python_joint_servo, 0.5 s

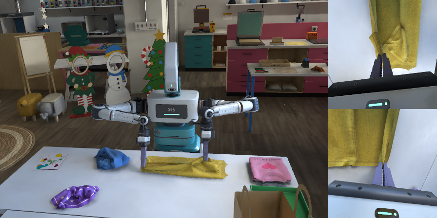R joints 102 40 -99 126 73 -82 -2, 447 -129 802, 40 0 -92, 92 0 40, 5. L joints 117 53 -104 113 102 -87 -31, 439 228 865, 12 -1 -99, -99 -1 -12, 5. Torso joints 195. Base. Camera 1930 280 1725, -92 -17 -35, -17 99 -4
right.servo_j([1.777, 0.696, -1.719, 2.192, 1.275, -1.438, -0.043])
right.gripper.move(0.005)
left.servo_j([2.047, 0.917, -1.813, 1.966, 1.787, -1.520, -0.544])
left.gripper.move(0.005)
torso.move(0.195)
base.move(0.000, 0.000, 0.000)

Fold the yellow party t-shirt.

right.servo_j([1.788, 0.696, -1.769, 2.331, 1.122, -1.463, 0.114])
right.gripper.move(0.000)
left.servo_j([2.062, 1.018, -1.810, 2.202, 1.745, -1.504, -0.335])
left.gripper.move(0.006)
